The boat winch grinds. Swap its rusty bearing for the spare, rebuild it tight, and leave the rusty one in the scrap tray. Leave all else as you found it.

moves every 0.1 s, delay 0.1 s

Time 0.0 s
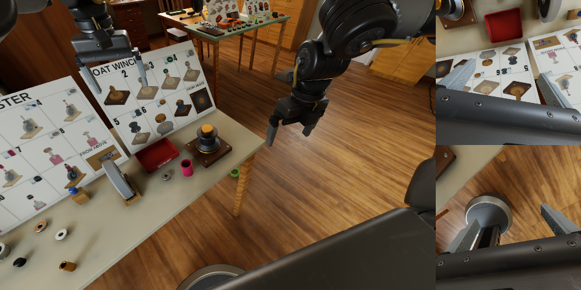C548 R549590338500600500595500532110e609515328 L434564361500600500405500468110e437506297 E481548

hold
E510500
E535500
E568500
E597500
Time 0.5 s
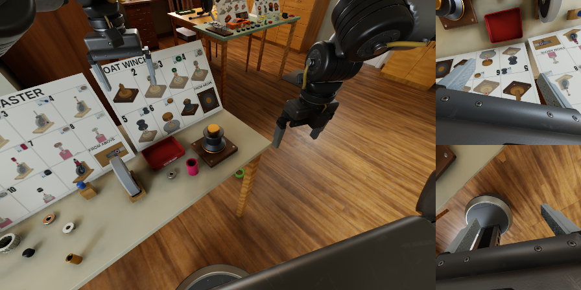C548 R561590331500600500598500521110e619515315 L450564368500600500402500479110e446506304 E488548

E612501
E607501
E582501
E548500
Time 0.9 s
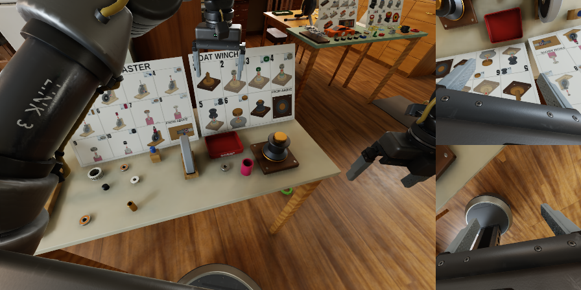C548 R598590295500600500597500476110e644515255 L514564376500600500403500523110e482506320 E514548

hold
hold
hold
hold
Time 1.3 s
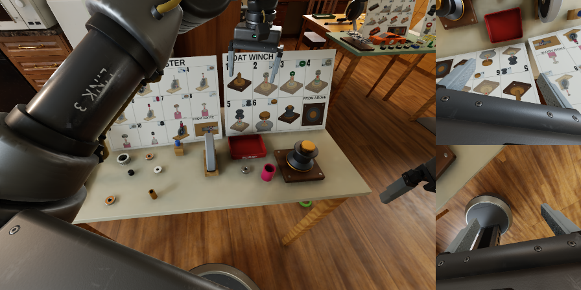C548 R603590287500600500595500469110e646515244 L525564375500600500405500531110e489506321 E518548

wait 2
B501500498
B504500488
R500500500 L500500500 B508500473
L502500500 B513500457
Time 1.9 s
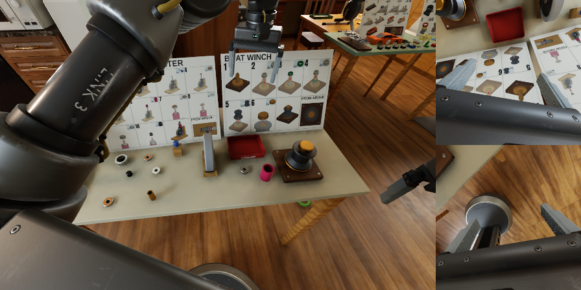C548 R603590287500600500595500469110e646515244 L525564375500600500405500531110e490506321 E518548

R502501499 B517499445
R502501499 L503500500 B519499435
R501500499 B521499429
L501500499 B522498428
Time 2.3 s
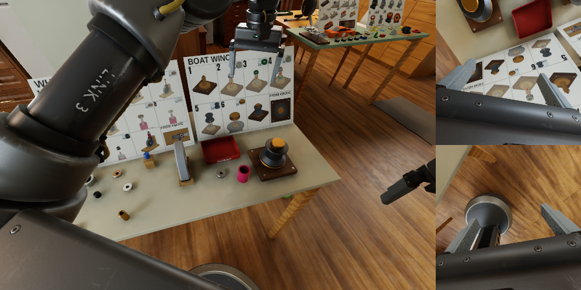C548 R603590287500600500595500469110e646515244 L525564375500600500405500531110e490506321 E518548

B521499430
B519499438
B517499446
L498499499 B513499459
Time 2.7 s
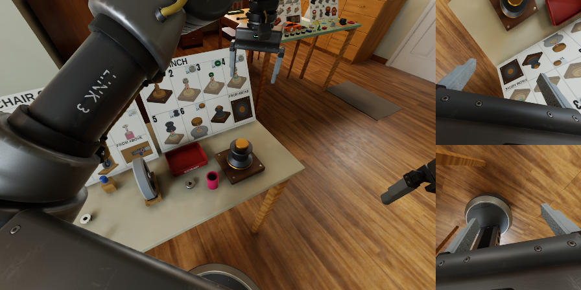C548 R603590287500600500595500469110e645515244 L525564375500600500405500531110e490506321 E518548

B508500474
L497499500
R498499501
hold
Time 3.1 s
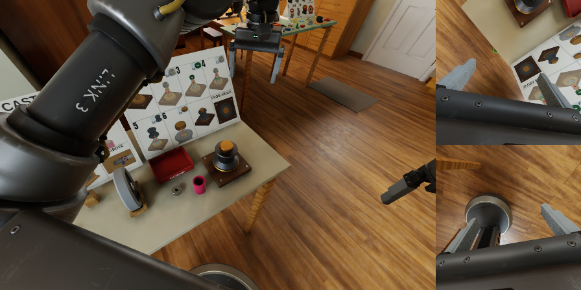C548 R603590287500600500595500469110e646515244 L525564375500600500405500531110e489506321 E518548

hold
hold
L500500500
hold
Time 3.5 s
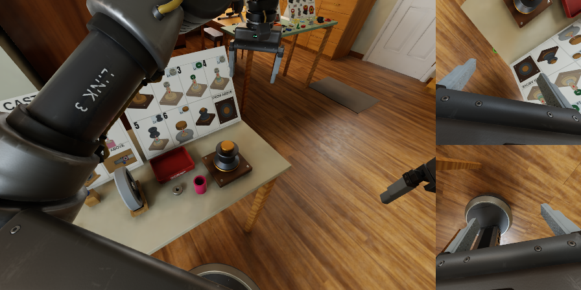C548 R603591288500600500595500469110e645515244 L525564375500600500405500531110e489506321 E518548

hold
hold
hold
L497503496500522500460e479482502
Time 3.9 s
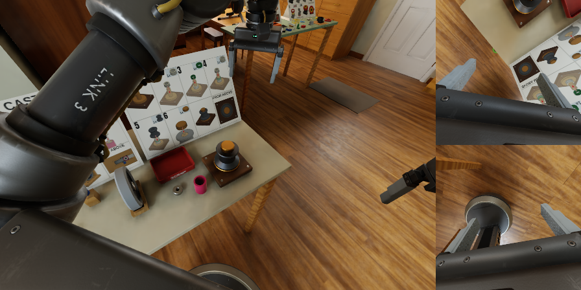C548 R603590287500600500595500469110e646515244 L524564375500600500405500531110e489506321 E518548

L495505491500544500460e465472502
L493505488500556499460e464473502
L494506487500557499460
L495507488500557500473
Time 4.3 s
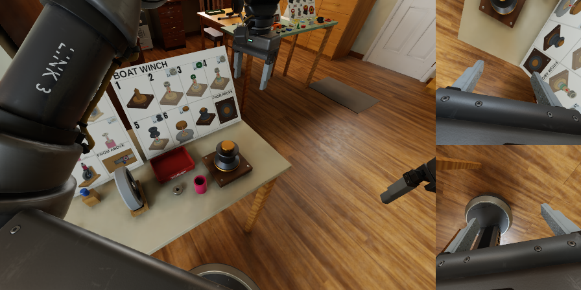C548 R603590288500600500595500469110e646515244 L523567371500600500444500583070e477496322 E518548

L495507488500558500500e481490502
L494506488500558500500e482494504
L493507489500557500500e483495504
L493507489500557500500e485495502
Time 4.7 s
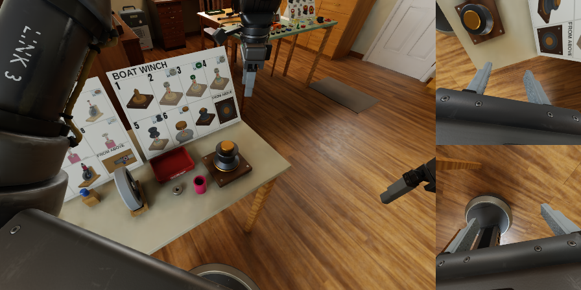C548 R603590288500600500595500469110e646516244 L520570366500600500520500598058e470493323 E518548

L494507489500558500500e486495502
L494507488500558500500e487495501
L494507488500557500500e488496501
L493506488500558500500e489495499
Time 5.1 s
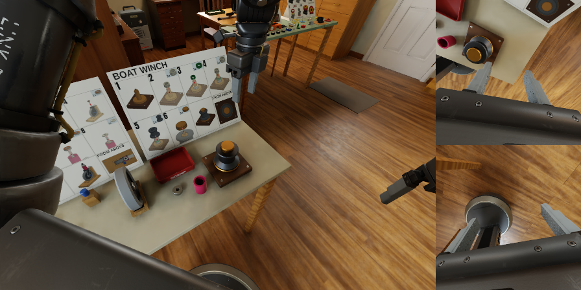C548 R603591287500600500595500469110e646516244 L518573362500600500583500555058e465491323 E518548

L493506488499558500500e489497501
L494507488500558500500e490496500
L494507489500558500500e490498502
L494507489500558500500e491496499
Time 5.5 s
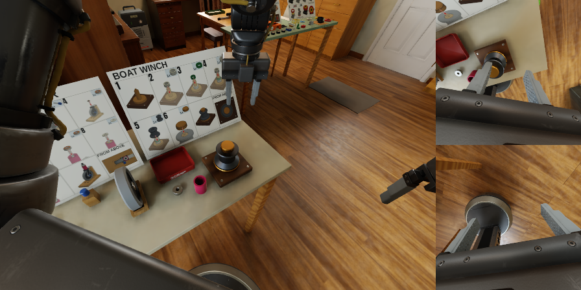C548 R603590288500600500595500469110e646515244 L515575357500600500598500479058e460490323 E518548

L494507488500557500500e491498501
L494507488500558500500e491497499
L493507488500557500500e491500502
L493507488500557500500e492498500
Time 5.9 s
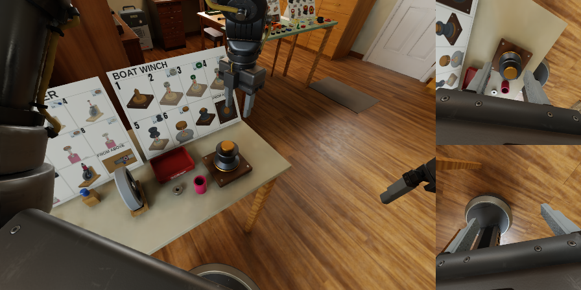C548 R603590287500600500595500469110e646515244 L513578352500600500554500416058e457489323 E518548

L494507488499557500500e492499501
L494507489500558500500e493499501
L494507489500558500500
L494507489500558500500e494499501
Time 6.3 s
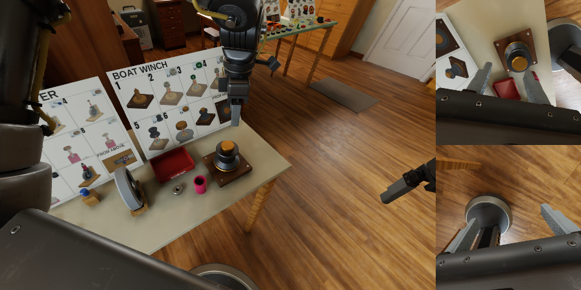C548 R603590288500600500595500469110e646515244 L511581348500600500478500402058e454488323 E518548

L494507488500557500500e494499500
L494507488500558500500e494499500
L493507488500557500500e494501501
L494506489500554500500e495500501
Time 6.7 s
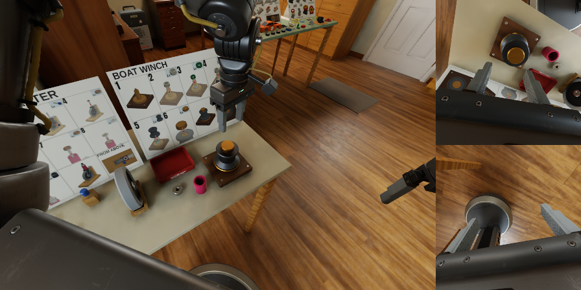C548 R603590287500600500595500469110e646515244 L508584343500600500416500446058e452488324 E518548

L495505491500546500500
L497503495500529500500
hold
hold
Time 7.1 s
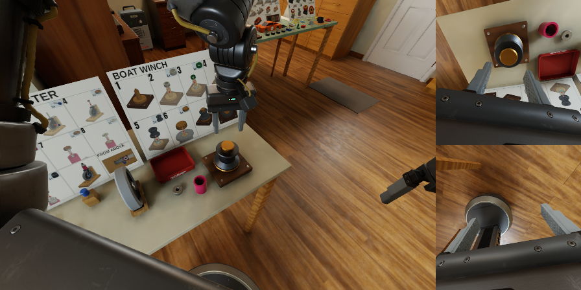C548 R603590288500600500595500469110e646515244 L507585341500600500401500487058e451487323 E518548

hold
L500507499
L500516498
L500524498
L500528499
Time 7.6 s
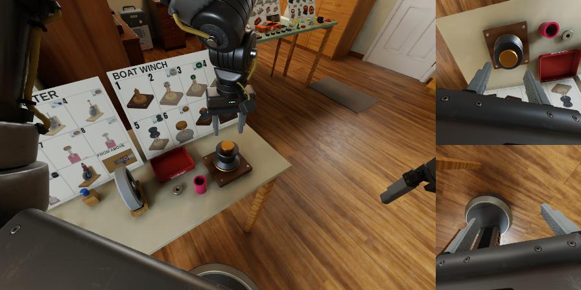C548 R603590288500600500595500469110e646515244 L507589340500600500401500487058e452490326 E518548

L500528499
L500525499
L500519499
L500513500
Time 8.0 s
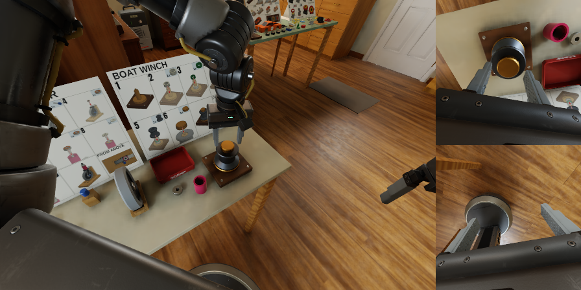C548 R603590287500600500595500469110e646515244 L507600340500600500401500487058e454496330 E518548

L500507500
hold
hold
hold
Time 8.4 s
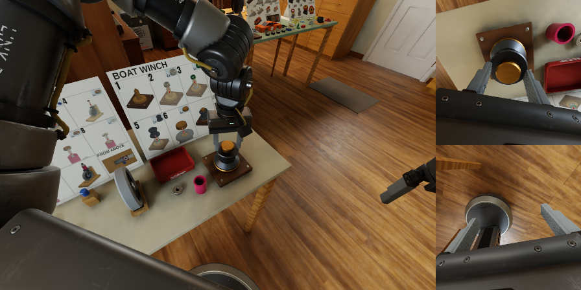C548 R603590288500600500595500469110e646515244 L507602340500600500401500487058e455497331 E518548

L500500500500500500460
L500500500500500500460
L500500500500500500460
L499500500500500500460
L499500500500500500490
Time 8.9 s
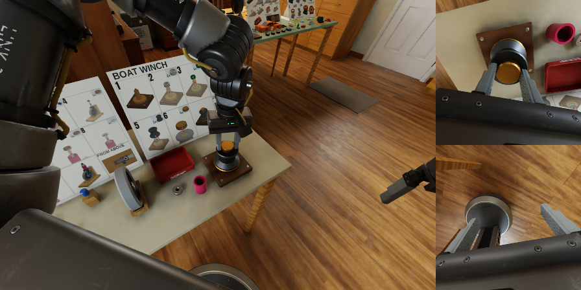C548 R603590288500600500595500469110e645515244 L507603340500600500401500487041e455497331 E518548

L499500500500500500490
L499500500500488500490
L499500500500467500500e499502502
L499499500500449500500
L499499500500442500500
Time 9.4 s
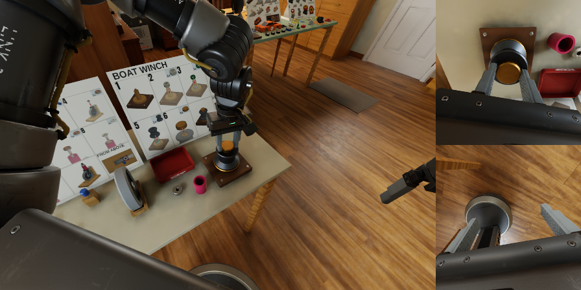C548 R603591288500600500595500469110e645515244 L507603340500600500412500452041e454498332 E518548

L499499500500441500500
L499499500500441500500
L499499500500441500500e496507505
L499499500500441500500
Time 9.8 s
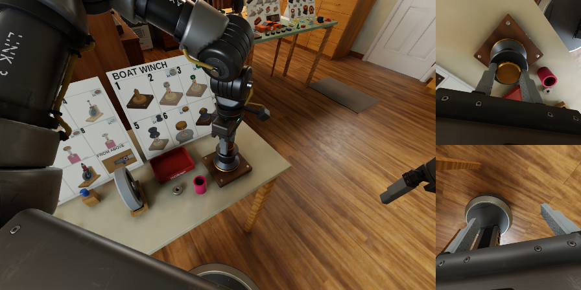C548 R603591287500600500595500469110e645515244 L507602340500600500473500404041e452502334 E518548

L499499500500441500500
L499499499500441500500e496506505
L499499499500441500500
L499499499500442500500
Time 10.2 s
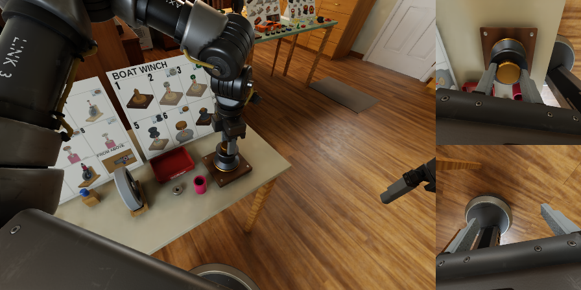C548 R603591287500600500595500469110e645515244 L507602340500600500550500414041e451504336 E518548

L499498499500441500500e496507504
L499498499500441500500
L499498499500441500500
L499498499500441500500e497506504
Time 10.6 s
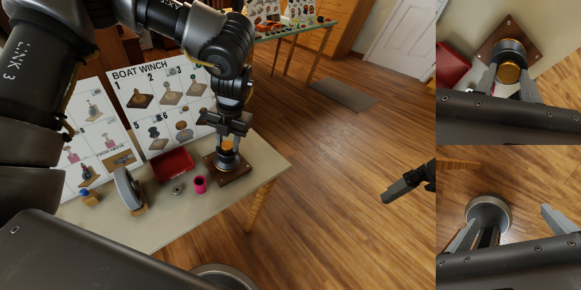C548 R603590287500600500595500469110e645515244 L507602340500600500597500476041e450507338 E518548

L499498499500441500500
L499498499500442500500
L500498499500441500500e497506504
L500498499500442499500
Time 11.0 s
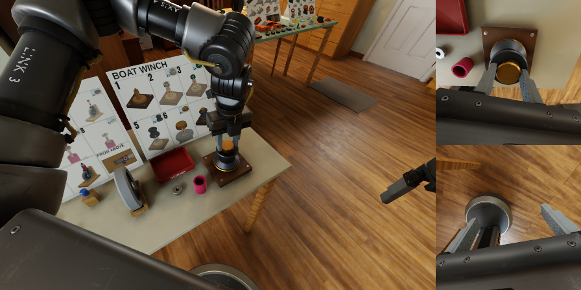C548 R603590287500600500595500469110e645515244 L507602340500600500585500552041e449510340 E518548

L500498499500441499500
L500498499500441500500e498505503
L500498499500442500500
L500497499500442500500e500494497
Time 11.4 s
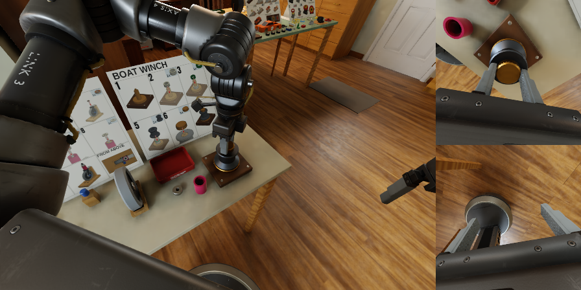C548 R603591287500600500595500469110e646515244 L507602340500600500522500598041e449513341 E518548

L500497499500441500500
L500497499500441500500e499498499
L500497500500453500500
L500497500500474500500
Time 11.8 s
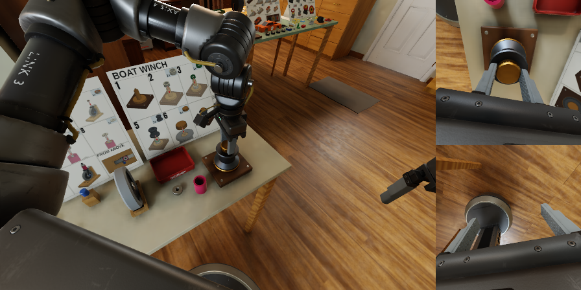C548 R603590287500600500595500469110e646515244 L507602340500600500449500586041e449513341 E518548

hold
hold
hold
L500497500500500500510
hold
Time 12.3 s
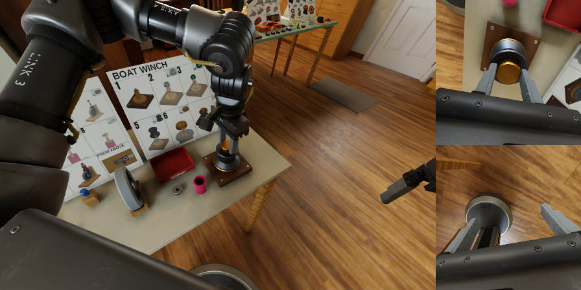C548 R603590287500600500595500469110e646515244 L507602340500600500443500582041e449513341 E518548

hold
hold
L500501500500512500500
L500501500500533500500
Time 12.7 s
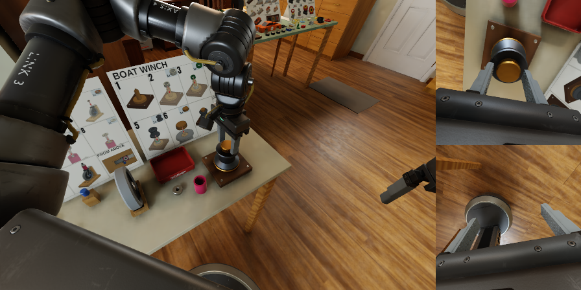C548 R603590288500600500595500469110e646515244 L507601340500600500444500583051e449513341 E518548

L500501499500550500500e500493497
L500500499500557500500
L499500499500558500500
L500500500500557500500e501491495
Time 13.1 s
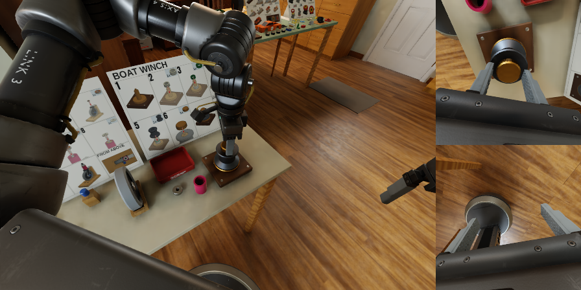C548 R603590288500600500595500469110e646515244 L507602340500600500506500600051e449511340 E518548

L499500500500558500500
L500500500500558500500
L500500500500558500500
L500500500500557500500e502491495
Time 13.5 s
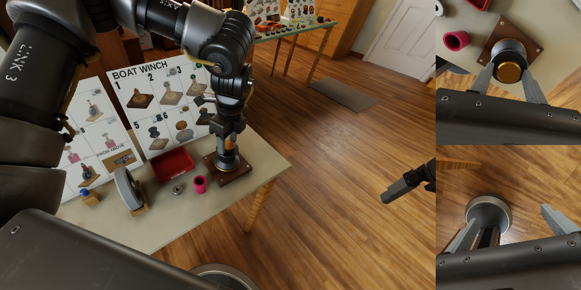C548 R603590288500600500595500469110e646515244 L507601340500600500575500566051e450507338 E518548

L500500500500557500500
L500500500500558499500
L500500500500558499500e502492495
L500500500500557500500
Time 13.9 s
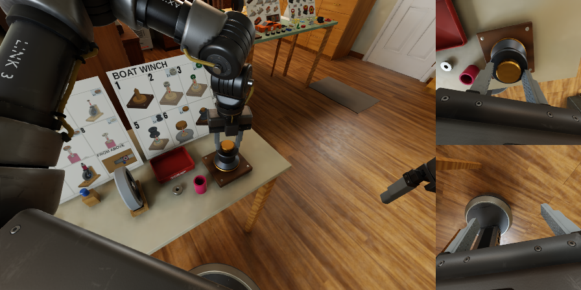C548 R603590288500600500595500469110e645515244 L507602340500600500600500493051e450504337 E518548

L500500500500557500500
L500500500500558500500
L499500500500558500500e503491494
L500500500500557500500
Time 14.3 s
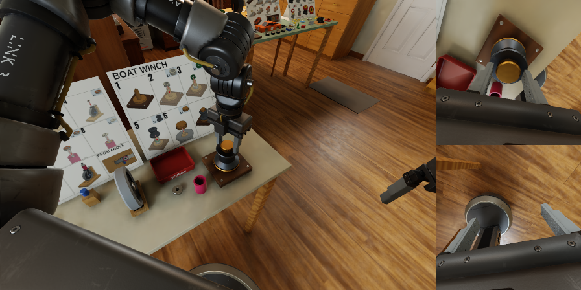C548 R603590288500600500595500469110e646515244 L507602340500600500566500425051e452502335 E518548

L500500500500558500500
L500500500500558500500
L500500500500558500500e504491493
L499500500500558500500e501497498
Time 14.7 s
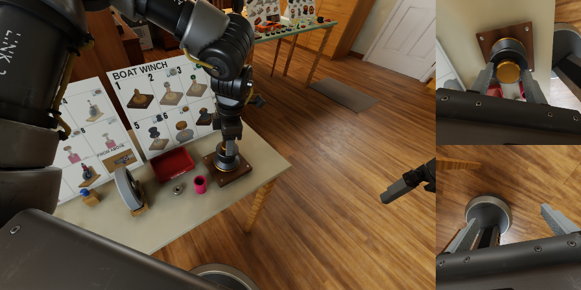C548 R603590288500600500595500469110e646515244 L507602340500600500493500400051e454499332 E518548

L500500499500558500500
L500500499500558500500
L500500500500558500500e498502501
L500500500500557500500
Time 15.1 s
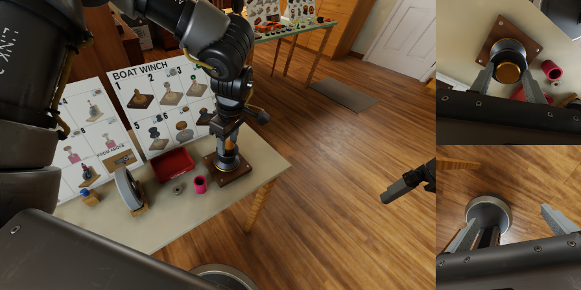C548 R603591287500600500595500469110e646516244 L507602340500600500424500435051e454498332 E518548

L500500500499545500500
L500500500500526500500
L500500500
hold
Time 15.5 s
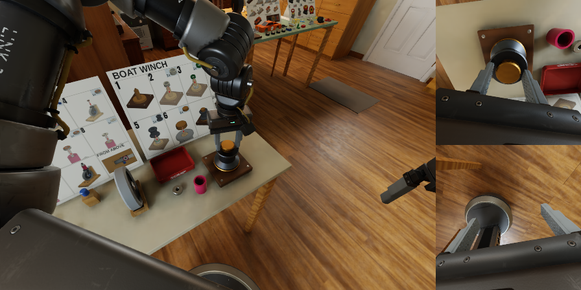C548 R603590288500600500595500469110e646515244 L507602340500600500402500481051e454498332 E518548

hold
L499500500500499500460
L499500500500499500460
L500500500500500500460
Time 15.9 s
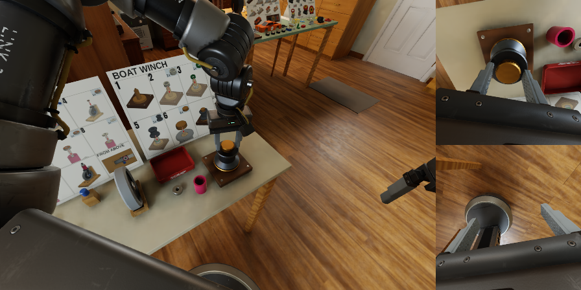C548 R603590287500600500595500469110e646515244 L507602340500600500402500480043e454498332 E518548

L500500500500500500460
L499500500500496500490
L499500500500477500490
L499499500500456500490
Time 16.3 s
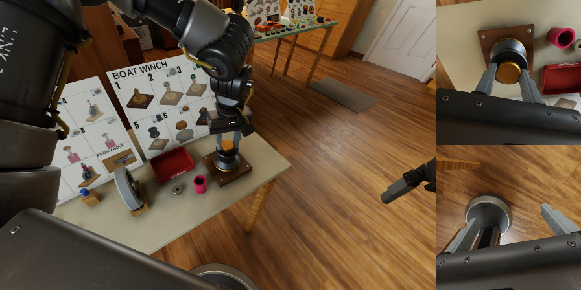C548 R603590288500600500595500469110e645515244 L507602340500600500405500470041e453499332 E518548

L499499500499443500500
L499499500500441500500
L499499500500440500500
L499499500500440500500e498506505
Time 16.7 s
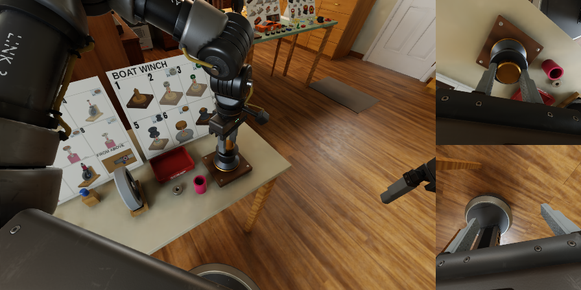C548 R603590287500600500595500469110e645515244 L507602340500600500454500411041e452502335 E518548

L499499499500440500500
L499499499500440500500
L499499499500440500500
L499499499500439500500e497507504
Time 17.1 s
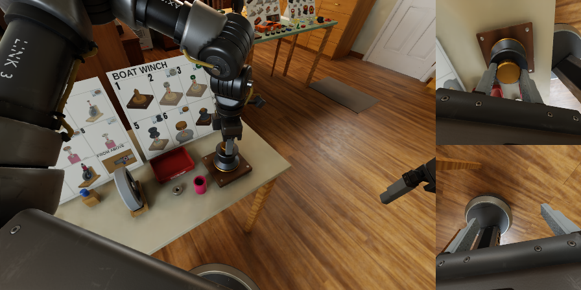C548 R603591287500600500595500469110e645516244 L507602340500600500534500406041e450506337 E518548

L499499499500439500500
L499499499500440500500
L499498499500440500500e497507504
L499498499500440500500
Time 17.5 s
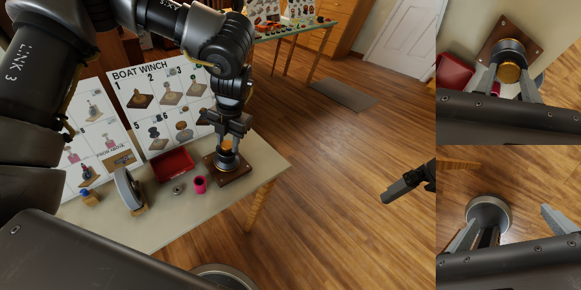C548 R603590287500600500595500469110e645515244 L507602340500600500592500460041e449509339 E518548

L499498499500439500500
L499498499500440500500e499505503
L500498499500440500500
L500498499500440500500
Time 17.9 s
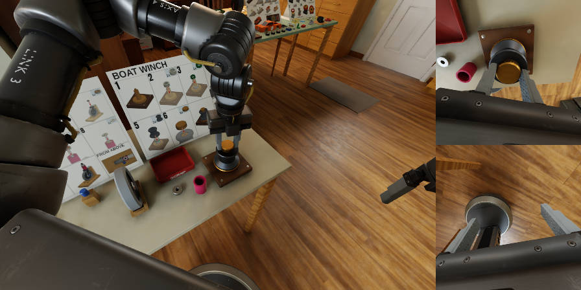C548 R603590287500600500595500469110e645515244 L507602340500600500591500540041e449511340 E518548

L500498499500439500500e498506503
L500498499500439499500e499496498
L500498499500440500500
L500498499500440500500e499499500
